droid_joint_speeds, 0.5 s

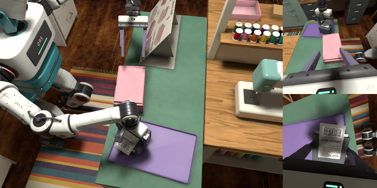R joints 94 29 -85 48 -92 97 134, 619 -294 41, 0 0 -100, -90 43 0, 128. L joints 104 36 -87 76 -52 69 -43, 560 44 192, 9 -70 -71, -99 -13 0, 84. Torso joints 216. Base. Camera 737 -615 1016, -11 48 -87, 98 18 -2

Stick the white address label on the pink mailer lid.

[0.25, 0.10, -0.02, 0.11, 0.11, 0.09, -0.19, 0.00, 0.00, 0.00, 0.00, -0.01, 0.00, 0.00, 0.00, 0.34, -0.003, 0.000, 0.000, 0.000]
